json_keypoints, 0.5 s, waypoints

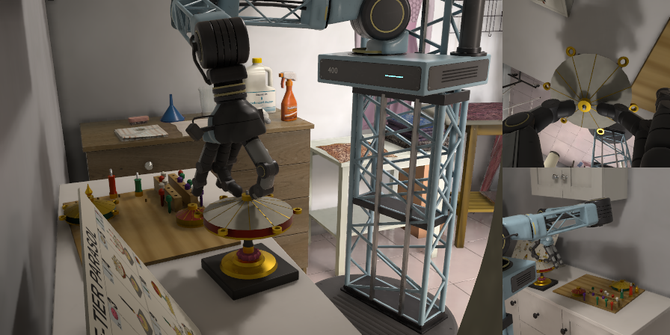R 693 218 962, -4 18 -98, 4 -98 -18, 33, tips 0 -29 157, 30 120 161, 0 27 160, -30 120 161. Base. Camera 1205 898 1283, -58 -76 -30, -79 61 -2
{"arm": {"points": [697.0, 196.9, 1079.7, 691.8, 244.3, 966.5, 693.7, 192.6, 957.0], "thumb": [0.0, -29.2, 157.3], "index": [30.3, 120.1, 160.9], "middle": [0.0, 26.7, 160.0], "ring": [-30.3, 120.5, 160.5]}, "base": [0.0, 0.0, 0.000]}

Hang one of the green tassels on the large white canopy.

{"arm": {"points": [696.4, 203.8, 1098.2, 692.3, 245.3, 982.6, 694.3, 192.6, 975.8], "thumb": [0.0, -29.6, 157.6], "index": [30.3, 124.2, 157.1], "middle": [0.0, 27.1, 159.9], "ring": [-30.3, 123.7, 157.2]}}
